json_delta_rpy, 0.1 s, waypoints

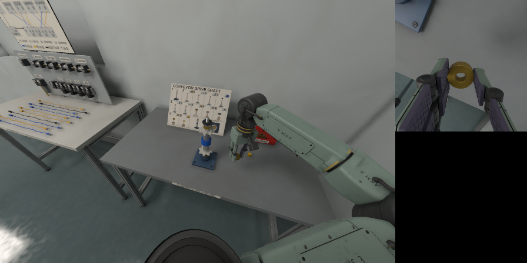R 607 -210 148, 0 0 -100, 14 -99 0, 30. Base. Camera 241 -6 604, 76 -5 -65, -7 -100 0

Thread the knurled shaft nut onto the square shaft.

{"arm": {"position": {"x": 17.2, "y": 20.9, "z": 50.4}, "rotation": {"roll": 0.0, "pitch": -0.1, "yaw": 5.8}, "grip": 0.17}, "base": {"forward": 0.4, "left": -0.3, "turn_left": 0.0}}
